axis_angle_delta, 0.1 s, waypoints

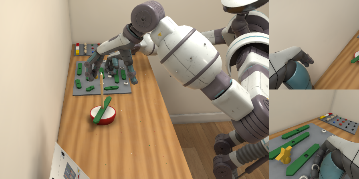R 865 -157 11, 20 33 -92, 71 -70 -10, 8, tips 24 36 133, 27 75 135, 9 54 91. L 575 644 422, 0 0 -100, -100 0 0, 119, tips 21 14 152, 30 -130 154, 6 -130 154. Base. Camera 276 1542 904, 21 -85 -49, -97 -25 1

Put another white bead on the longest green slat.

right position: 0.0 0.1 1.1; rotation: -0.57 0.82 0.03 0.5; gripper: 0.0; thumb: 0.1 0.5 -0.2; index: 0.1 -0.4 -0.1; middle: 0.0 0.0 -0.6
left position: 0.0 0.0 0.0; rotation: 0.19 0.93 -0.32 0.1
base: 0.0 0.0 0.0
